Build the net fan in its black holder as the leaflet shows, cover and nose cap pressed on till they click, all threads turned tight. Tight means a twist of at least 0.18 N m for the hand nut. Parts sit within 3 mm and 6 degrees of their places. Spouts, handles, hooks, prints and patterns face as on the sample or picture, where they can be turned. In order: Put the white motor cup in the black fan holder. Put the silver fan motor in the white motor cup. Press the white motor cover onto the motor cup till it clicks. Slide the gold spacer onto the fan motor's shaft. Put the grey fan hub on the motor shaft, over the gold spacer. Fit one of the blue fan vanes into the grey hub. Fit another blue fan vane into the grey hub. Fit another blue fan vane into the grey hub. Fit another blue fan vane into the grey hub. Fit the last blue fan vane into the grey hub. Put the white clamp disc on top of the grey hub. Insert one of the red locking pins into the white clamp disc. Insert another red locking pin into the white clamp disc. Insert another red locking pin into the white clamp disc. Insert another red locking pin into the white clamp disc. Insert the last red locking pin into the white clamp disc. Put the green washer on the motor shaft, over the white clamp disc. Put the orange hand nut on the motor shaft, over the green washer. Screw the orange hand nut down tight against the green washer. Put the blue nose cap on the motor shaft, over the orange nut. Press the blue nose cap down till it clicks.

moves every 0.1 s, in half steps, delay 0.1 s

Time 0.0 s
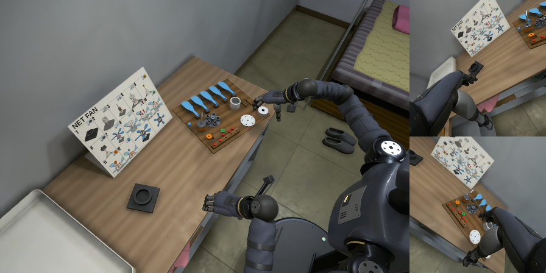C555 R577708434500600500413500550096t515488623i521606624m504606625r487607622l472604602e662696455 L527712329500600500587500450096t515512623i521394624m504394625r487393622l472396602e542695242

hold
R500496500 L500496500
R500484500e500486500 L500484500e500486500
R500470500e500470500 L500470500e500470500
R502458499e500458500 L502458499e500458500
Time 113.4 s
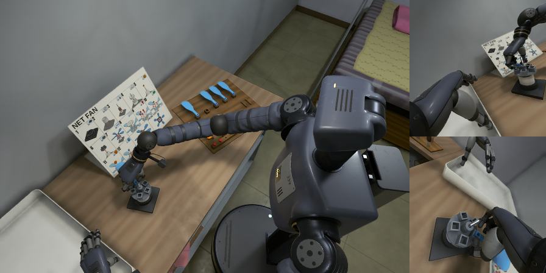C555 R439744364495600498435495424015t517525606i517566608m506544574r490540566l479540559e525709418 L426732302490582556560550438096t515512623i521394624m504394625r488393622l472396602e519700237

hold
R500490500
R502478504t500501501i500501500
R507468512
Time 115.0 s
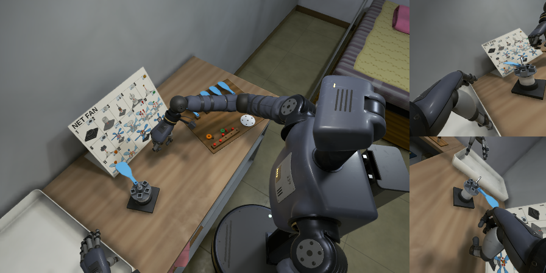C555 R465740407496600498431496428014t518527607i517567608m506544574r490541566l479540559e555710451 L426732302490582556560550438096t515512623i521394624m504394625r487393622l472396602e519700237

R558512591499504498500
R558514591
R558514591502504499500
R559512589
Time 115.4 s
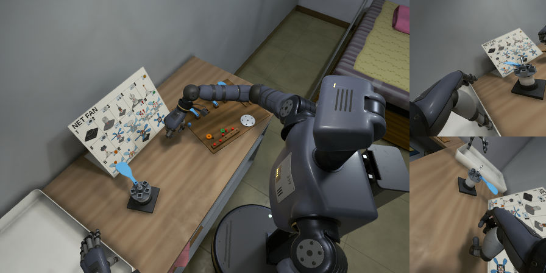C555 R477742427497600498429496430014t518527607i517567608m506544574r490541566l479540559e571705461 L426732302490582556560550438096t515512623i521394624m504394625r488393622l472396602e519700237

R561512588499504498500
R562512590499504498500
R562514590501504497500
R563514589501504497500
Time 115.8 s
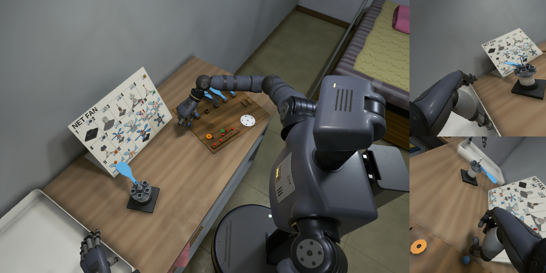C555 R491745449497600498427496432014t518527607i517567608m506544574r490541566l479540559e586697467 L426732302490582556560550438096t515512623i521394624m504394625r487393622l472396602e519700237

R562514587500504500500
R564512586500504500500
R566514585501504497500
R568516584501504497500e538488498
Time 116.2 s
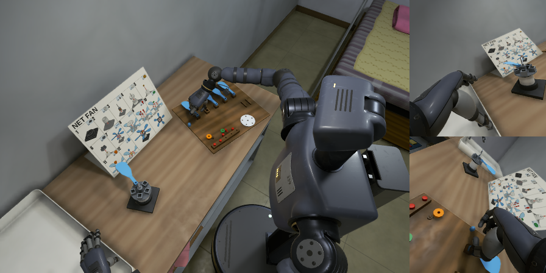C555 R505748467497600498424496435014t518527607i517567608m506544574r490541566l479540559e597690470 L426732302490582556560550438096t515512623i521394624m504394625r487393622l472396602e519700237

R568518584e534494495
R567522582501504497500
R562524578
R553528565
